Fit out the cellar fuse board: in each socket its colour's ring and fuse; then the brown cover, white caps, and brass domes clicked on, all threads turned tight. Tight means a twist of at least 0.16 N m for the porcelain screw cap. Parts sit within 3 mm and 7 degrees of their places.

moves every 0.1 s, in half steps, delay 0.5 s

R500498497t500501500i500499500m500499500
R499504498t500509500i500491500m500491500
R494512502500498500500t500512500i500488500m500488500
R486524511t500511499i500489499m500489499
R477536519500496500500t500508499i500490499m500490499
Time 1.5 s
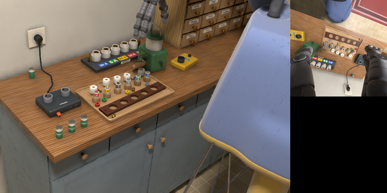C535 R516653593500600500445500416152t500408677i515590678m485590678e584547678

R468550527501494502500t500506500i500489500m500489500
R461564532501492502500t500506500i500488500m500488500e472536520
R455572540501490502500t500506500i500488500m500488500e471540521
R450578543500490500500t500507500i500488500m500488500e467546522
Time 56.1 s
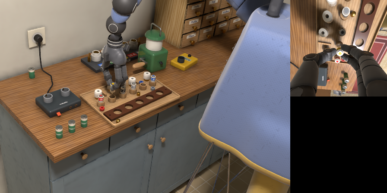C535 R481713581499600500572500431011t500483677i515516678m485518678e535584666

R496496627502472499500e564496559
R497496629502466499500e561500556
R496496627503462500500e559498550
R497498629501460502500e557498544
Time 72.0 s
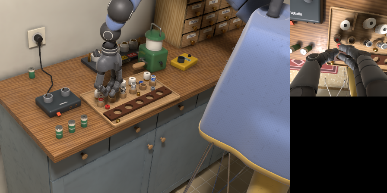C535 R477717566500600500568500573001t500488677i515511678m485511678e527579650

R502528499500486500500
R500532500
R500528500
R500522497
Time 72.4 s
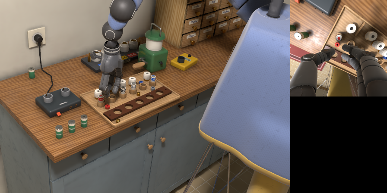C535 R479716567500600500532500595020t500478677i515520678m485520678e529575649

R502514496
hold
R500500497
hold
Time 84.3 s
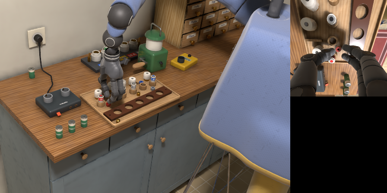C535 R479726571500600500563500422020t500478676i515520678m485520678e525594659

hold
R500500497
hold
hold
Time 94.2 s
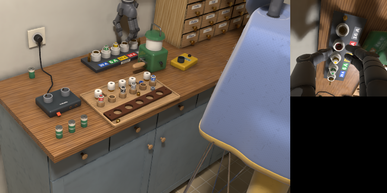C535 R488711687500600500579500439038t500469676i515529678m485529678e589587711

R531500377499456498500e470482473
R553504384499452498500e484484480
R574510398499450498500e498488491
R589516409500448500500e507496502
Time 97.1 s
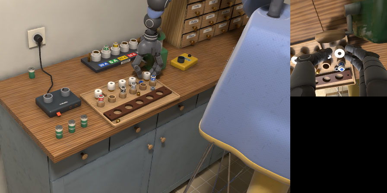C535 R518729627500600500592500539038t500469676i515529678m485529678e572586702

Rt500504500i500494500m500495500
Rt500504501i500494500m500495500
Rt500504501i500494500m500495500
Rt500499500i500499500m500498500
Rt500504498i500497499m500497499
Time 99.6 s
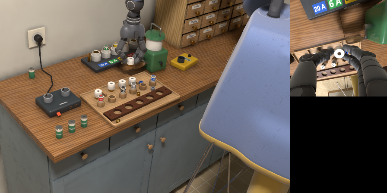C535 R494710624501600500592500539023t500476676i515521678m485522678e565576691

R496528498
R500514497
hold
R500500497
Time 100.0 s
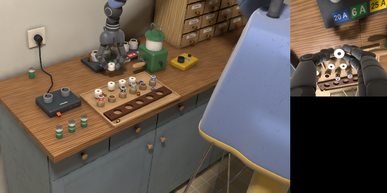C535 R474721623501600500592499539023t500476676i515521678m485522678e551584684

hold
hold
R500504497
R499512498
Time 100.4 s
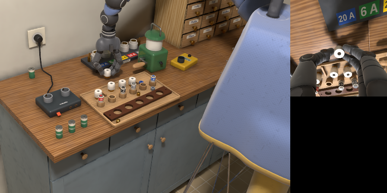C535 R472728623500600500592500539023t500476676i515521678m485522678e547589684

R499514498
R500508497
hold
hold
hold
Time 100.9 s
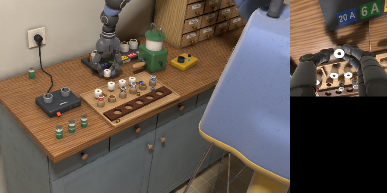C535 R472729623500600500592500539023t500476676i515521678m485522678e547589684

hold
R500500497
R500502497
hold
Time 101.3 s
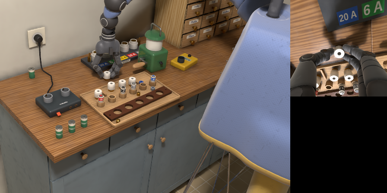C535 R471731623500600500592500539023t500476676i515521678m485522678e546591684

hold
hold
Rt500506498i500495498m500496499
Rt500501500i500499500m500499500
Rt500498500i500502500m500502500
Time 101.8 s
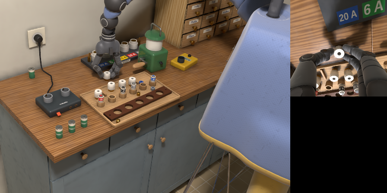C535 R471731623500600500592500539023t500476676i515521678m485522678e546591684

Rt500497500i500503500m500503500
Rt500497500i500503500m500503500
hold
R502498499t500499500i500503500
Ri500503500m500501500
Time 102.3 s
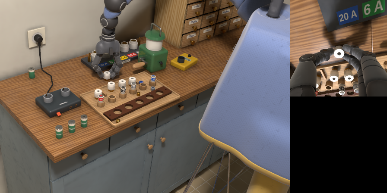C535 R471731623500600500592500539025t500475677i515521678m485523678e546591684

R500492497m500501500
R500480497e503488497
R502460496e510476497
R502440496500498500500e517466496
R509434495500496500500e522464498
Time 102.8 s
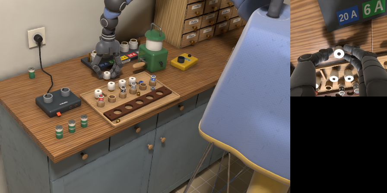C535 R471731623500600500592500539031t500472677i515525678m485526678e546591684

R519442495502490499500e523464499
R539454494503480495500e523464497
R562462491505468491500e521460488
R585470487509458485500e515452477
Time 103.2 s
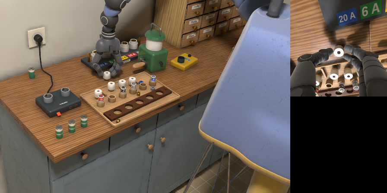C535 R471728623500600500592500539033t500472677i515527678m485527678e547588684

R600482483515452480500
R607494482516448482500
R605506483514448486500
R594516488508454491500e506480485
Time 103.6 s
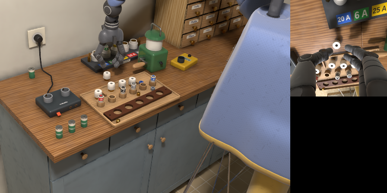C535 R476716623501600501589499546033t500472677i515527678m485527678e552580683

R575524490503464495500
R549532493502476499500
R525536495502488499500
R509534495
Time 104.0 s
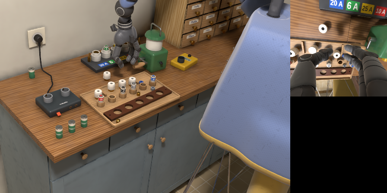C535 R498712620510599513564484575033t500472677i515527678m485527678e555568676

R502524496499498498500
R500512497
R502502499500500500500
hold
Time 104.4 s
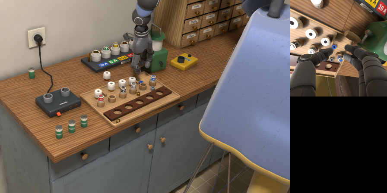C535 R511717619508598518546480587033t500472677i515527678m485527678e555567675

hold
hold
hold
R499506496t500505500i500495500m500495500
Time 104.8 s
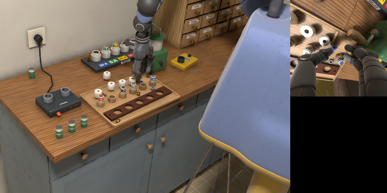C535 R512723619509598518543480588033t500472677i515527678m485527678e552571676

R498514494
R498520494t500505500i500495500m500495500
R497522497i500498499m500498499
R499520498t500506499i500495499m500496499
R500516497t500502499i500498499m500498499
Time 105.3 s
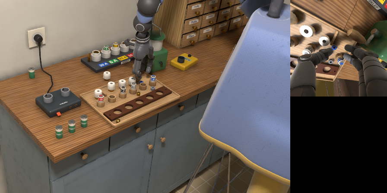C535 R512723619509598518543480588033t500472677i515527678m485527678e552571676

R500508497t500506498i500495499m500495499
R502504499t500497501i500501501m500501501
R503502500t500496502
R505502503t500494503e503500503
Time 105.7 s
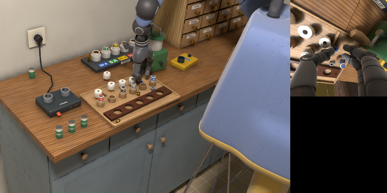C535 R512727619509598518543480588022t500477677i515522678m485522678e549574676

R509502508t500494503e505500506
R513502513t500494503e509502511
R517506517t500495502e510506515
R518506519
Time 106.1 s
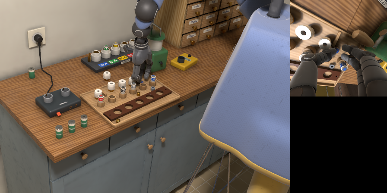C535 R511729619509598518543480588013t500482675i515518677m485518677e548576676

R517506517
R513504515t500499500
R510504510t500500501
R508502506t500500501
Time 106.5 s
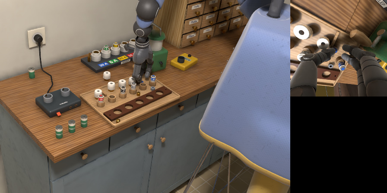C535 R513728621508598517544481588021t500477677i515520678m485520678e551575678

Rt500500501
R504500502t500501500
R503490500
R503480500
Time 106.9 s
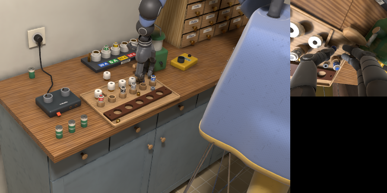C535 R515729624508598517544481588022t500476677i515520678m485520678e553575681

R502472496t500501499
R502470496
R500466497498500501500
R500464497493504504500e539482520
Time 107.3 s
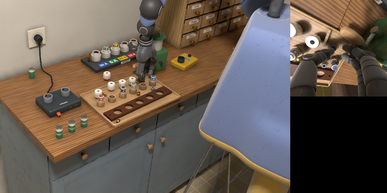C535 R516729625508598517544481588022t500476678i515520678m485520678e554575681

R501472492489514506500e544496534
R500488487486524509500e540516545
R498510488484520508500
R498524494485512510500
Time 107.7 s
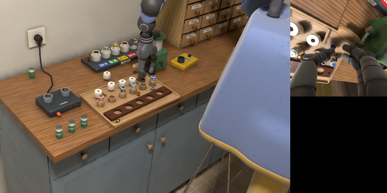C535 R516723625509598518543480588020t500478677i515520678m485520678e558571681

R500528497486504509500
R502522496491500508500
R502512496495500504500
R502506496
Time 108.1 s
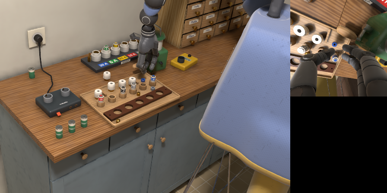C535 R516719624506599510552488585020t500478676i515520678m485520678e564571687

hold
R500500497
hold
hold
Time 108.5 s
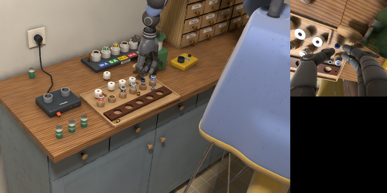C535 R516725623500600500557500582020t500478676i515520678m485520678e570579696

hold
hold
hold
R500482497
R500468497
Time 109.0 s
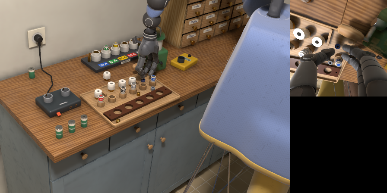C535 R516726623500600500557500582020t500478676i515520678m485520678e569579696

R500454497500504500500e526472497
R503452497500510500500e529470497
R500460497500528500500
R499476498500548500500
R499484498500568500500e508504506
R500484497500582500500e508502506
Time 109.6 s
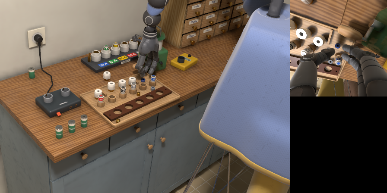C535 R516723623500600500557500582020t500478676i515520678m485520678e571577696

R500482497500590500500e508502506
R500484497500594500500e508506509
R500490497499596498500e505512509
R499496498499596498500e502514509
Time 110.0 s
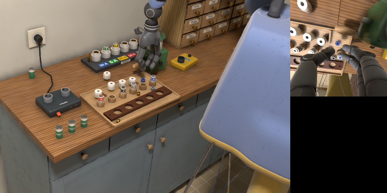C535 R516715623499600500576500565020t500478676i515520678m485520678e576573696

R499500498500596500500
R500500497500596500500
R500500497500594500500e500514510
R500498497500594500500
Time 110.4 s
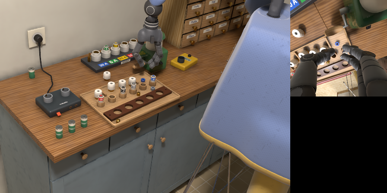C535 R516712623499600500599501514020t500478676i515520678m485520678e577573697

R500494497500596500500
R500492497500596500500e504510507
R499494498500596500500e502506506
R499498498500596500500
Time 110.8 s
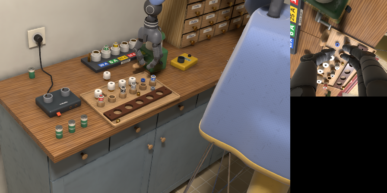C535 R516712623500600500585500447020t500478676i515520678m485520678e577576699

R499506498500596500500e499520511
R499512498499594498500
R500516500499588498500e495524509
R500518500500580500500e493524511
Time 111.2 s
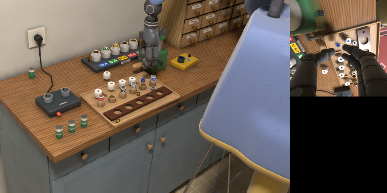C535 R516712624500600500532500405020t500478676i515520678m485520678e577577700

R500522500500564500500e492524509
R500526500500544500500
R500536500500524500500
R499542498
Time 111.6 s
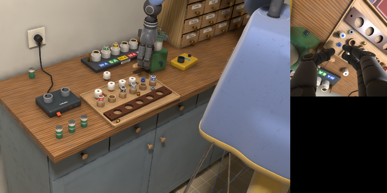C535 R515713624500600500464500407020t500478676i515520678m485520678e576580701

R500536497
R500522497
hold
hold
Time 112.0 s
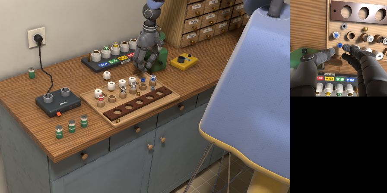C535 R515718624500600500425500433020t500478676i515520678m485520678e574585703

hold
R500498497
hold
hold
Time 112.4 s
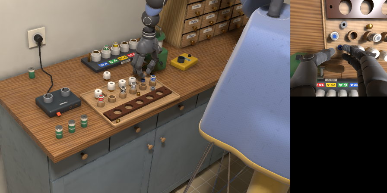C535 R515726624500600500423500436020t500478676i515520678m485520678e571591704

hold
R502504496500504500500
R502512493500506500500
R502520493
R501524494501502502500
R500522497e492514499
R500516497
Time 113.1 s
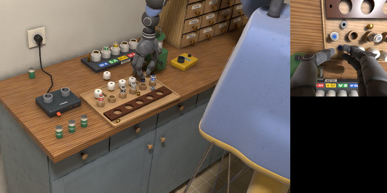C535 R515726624500600500423500436020t500478676i515520678m485520678e571591704

R500508497500500500500
R500504497
hold
hold
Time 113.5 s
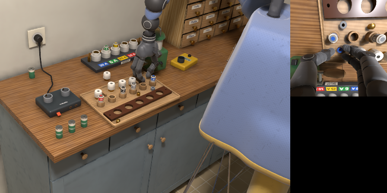C535 R515730624500600500421500438020t500478676i515520678m485520678e568594704

Rt500504500i500495500m500495500
R500500497
Rt500505500i500494500m500495500
Rt500505500i500494499m500495500
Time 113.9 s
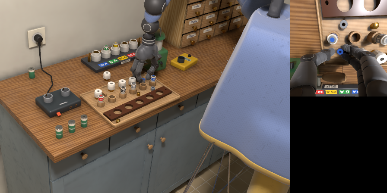C535 R515732624500600500421500439020t500478676i515520678m485520678e567595704

Rt500502500i500493499m500495500
Rt500499500m500500499
Rt500502499i500498499m500497499
Rt500505498i500497498m500496498
hold
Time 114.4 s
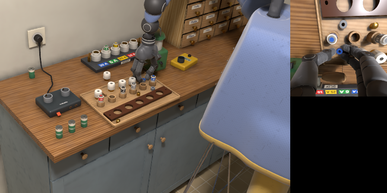C535 R515732624500600500421499439014t500481676i515519679m485516678e567595704

Rm500497499
hold
hold
hold
